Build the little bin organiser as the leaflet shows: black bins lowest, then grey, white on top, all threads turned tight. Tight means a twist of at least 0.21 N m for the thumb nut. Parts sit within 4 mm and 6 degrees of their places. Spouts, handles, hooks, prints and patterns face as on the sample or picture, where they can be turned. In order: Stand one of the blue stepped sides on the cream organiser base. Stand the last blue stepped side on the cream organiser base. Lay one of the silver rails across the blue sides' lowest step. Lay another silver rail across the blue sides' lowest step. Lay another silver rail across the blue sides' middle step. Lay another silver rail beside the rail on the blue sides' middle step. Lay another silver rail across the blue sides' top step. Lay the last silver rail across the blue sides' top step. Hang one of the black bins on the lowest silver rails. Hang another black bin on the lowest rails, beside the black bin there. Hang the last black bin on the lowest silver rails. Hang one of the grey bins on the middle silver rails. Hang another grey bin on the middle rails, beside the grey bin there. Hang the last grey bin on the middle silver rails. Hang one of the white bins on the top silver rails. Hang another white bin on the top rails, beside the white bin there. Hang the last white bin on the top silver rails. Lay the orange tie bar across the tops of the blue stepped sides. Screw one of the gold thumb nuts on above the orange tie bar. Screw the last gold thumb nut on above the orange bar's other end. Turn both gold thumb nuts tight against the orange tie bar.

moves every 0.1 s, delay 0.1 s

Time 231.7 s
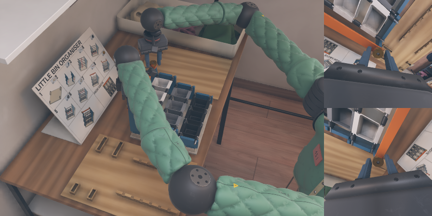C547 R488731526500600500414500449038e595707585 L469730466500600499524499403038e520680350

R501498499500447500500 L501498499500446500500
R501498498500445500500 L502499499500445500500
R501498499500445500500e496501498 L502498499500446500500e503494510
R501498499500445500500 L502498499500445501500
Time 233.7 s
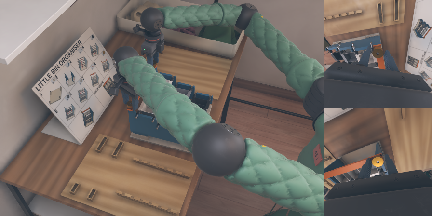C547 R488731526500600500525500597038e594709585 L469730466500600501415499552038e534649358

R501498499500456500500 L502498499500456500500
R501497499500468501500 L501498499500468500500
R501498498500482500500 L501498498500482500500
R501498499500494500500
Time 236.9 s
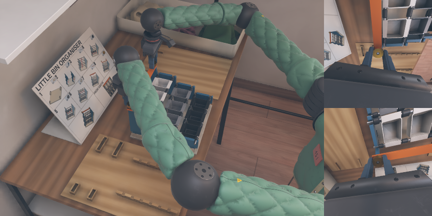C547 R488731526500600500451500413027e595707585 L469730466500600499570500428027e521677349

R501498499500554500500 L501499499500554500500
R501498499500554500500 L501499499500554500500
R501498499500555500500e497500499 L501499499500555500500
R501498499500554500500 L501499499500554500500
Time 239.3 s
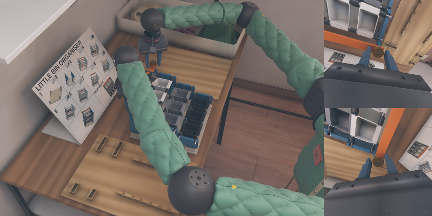C547 R488731525500600500410500456038e595707585 L468730466500600499491499400038e519682349

R501498499500443500500 L502499499500457500500
R501498499500443500500 L501498499501457500500
R501498499500443500500e496501498 L501497499501456500500e502496509
R501498499500445500500 L501498499500458500500
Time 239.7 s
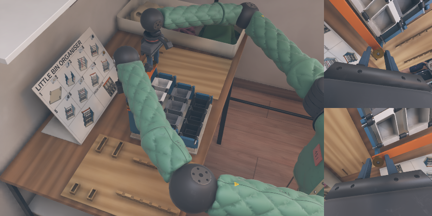C547 R488731526500600500471500404038e595707585 L469730466500600500552500414038e520678349

R502498499500444500500 L502498499500458500500
R501498499500444501500 L502498499500458500500
R501498499500444501500e495502498 L501498498500457500500
R501498499501444500500 L501499498500457500500
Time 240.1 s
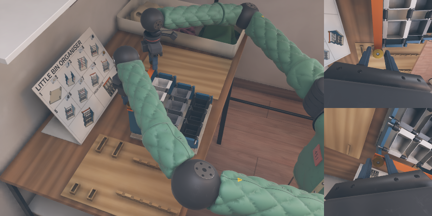C547 R488731526500600499550500413038e595708585 L469730466501600499592499460038e521675350

R501498499501444500500 L501498499500458500500
R501498498500444500500e495501498 L501499499500458500500
R501498499500444500500 L501498499500457501500
R501498499500445500500 L502498499500458501500e504493511
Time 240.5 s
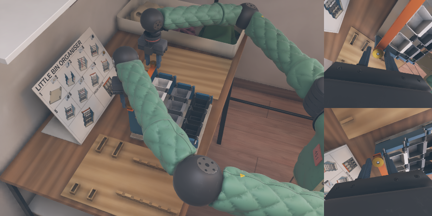C547 R488731526500600500597500475038e595708585 L469730466501600500598499520038e522671350

R502498499500443500500e495503498 L502498499500457500500
R501498499500443500500 L501497499500457500500
R501498499500444501500 L501498499500457500500
R501499499500444500500e495503498 L501499499500457500500
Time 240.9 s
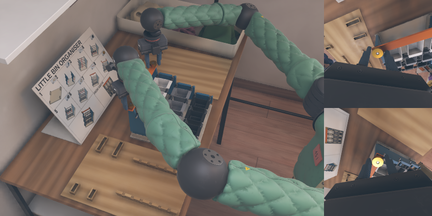C547 R488731525500600500584500554038e595709585 L469730466501600500568500573038e525666352

R501498499500443500500 L501498499500457500500
R501498498500444500500e495501498 L501498499500458501500
R501498499500451500500 L501498499500463501500
R502498499500460500500 L501498499500469500500
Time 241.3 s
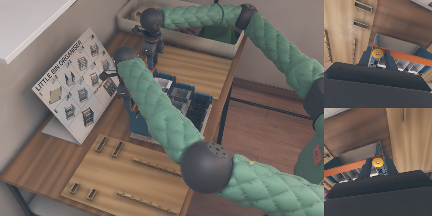C547 R488731525501600500522500598038e594709585 L469730466500600500515500599038e527661353

R502498499500474500500 L501499499500480500500
R501498499500488501500
hold
R501498499500500500484 L501498498500500500484
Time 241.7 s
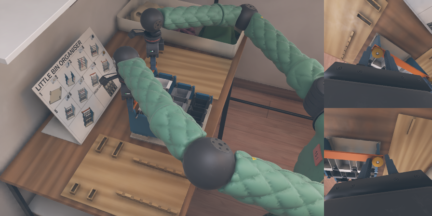C547 R488731526500600500498500600038e595710585 L469730466500600500498500600038e527660353

hold
hold
hold
hold
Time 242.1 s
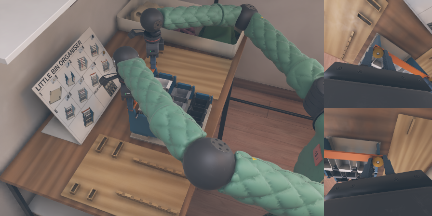C547 R488731526500600500499500600028e594709585 L469730466500600500497500600028e527660353

R501498499500508500493 L502498499500508500500
R501498499500521500504 L502498499501520500494
R501498499500536500500e498498499 L501498499501535500500
R501498499500548500500 L501498499501548500500e492521506
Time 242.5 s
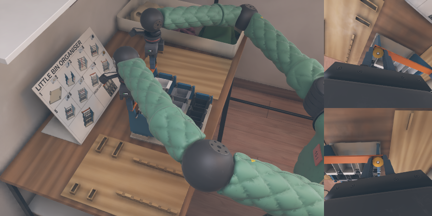C547 R488731526500600500527500596028e594709585 L469730466501600500525500597027e526662352

R501498499500555500500 L501498499501555500500
R501498499500557500500 L501498499501557500500
R501498499500558500500e495501498 L501499499500557500500
R501498499500558500500 L501498499500558500500
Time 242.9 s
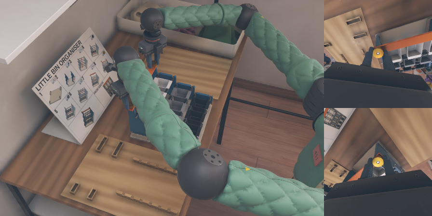C547 R488731526500600499588500548028e595709585 L469730466500600499587500550027e524668351

R501498499500559500500e496497498 L502498499501559500500
R501498499500557500500 L502498499501557499500
R501498498500558500500 L502499499500558500500
R501498499500557500500 L501498500500557500500e496516509
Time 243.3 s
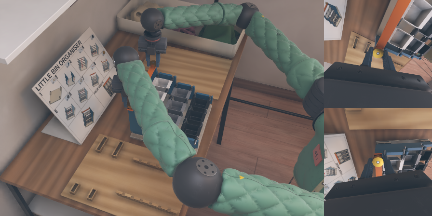C547 R488731526500600500595500467028e595708585 L469730466500600499595500469027e521675350

R501498499500558500500 L501499499500558500500
R501498499500558500500e495500498 L501498499500558500500
R501498498500559500500 L501498499500551500500
R501498498500558500500e496497498 L502498499500541500500
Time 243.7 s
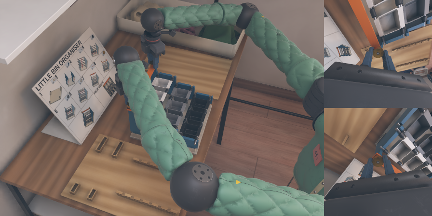C547 R488731526500600500539500408028e595708585 L468730466500600499544499410027e520679349

R502499499500558500500 L502499499500533500500
R502499499500558500500 L502498499500528500500
R501499499500557500500 L502498499500526500500
R501499499500557500500e495500498 L501498499500526500500
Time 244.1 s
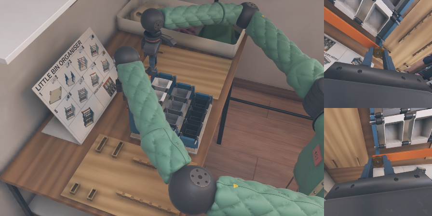C547 R488731526500600500458500409027e595707585 L469730466500600499502499400027e519682349

R501499499500551500500 L501498499500520500500
R501499499500541500500
R501499499500533500500
R501499499500529500500e496498498
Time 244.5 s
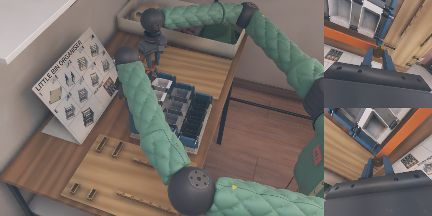C547 R488731525500600500413500451027e595707585 L469730466500600499484499401027e519682349

R501499499500527500500 L502498499500500500500
R501499499500527500500
R501499499500520500500
R501499499500510500500
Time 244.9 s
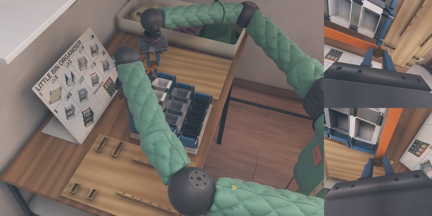C547 R488731526500600500401500485027e595706585 L469730466500600499484499401027e519683349

hold
hold
R501499499500510500500 L501498499500511500500
R501499499500519500500 L501498499500519500500
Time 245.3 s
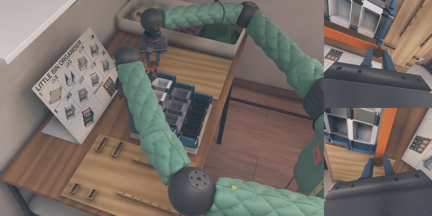C547 R488731526500600500400500493027e595706585 L469730466500600499478499402027e519683349

R501499499500515500500 L501498499500515500500
hold
hold
hold
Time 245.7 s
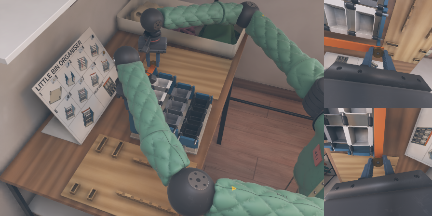C547 R488731526500600500400500506027e595707585 L469730466500600499465499406027e519684349

R501499499500511500500 L502498499500511500500
R501499499500520500500 L502498499500520500500
R501499499500515500500 L501498499500515500500
L501498499500506500500
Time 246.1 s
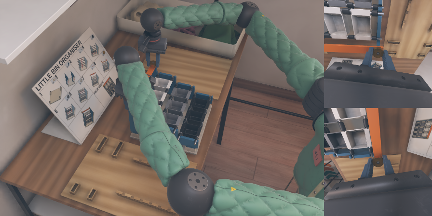C547 R488731526500600500403500523028e595707585 L469730466499600499449499414027e518685349

R501498499500502500500
hold
hold
L501498499500511500500
L501498499500520500500
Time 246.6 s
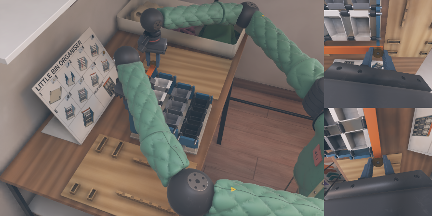C547 R488731526500600500403500524028e595707585 L469730466499600499447499415027e518685349

L501498499500516500500
hold
hold
hold
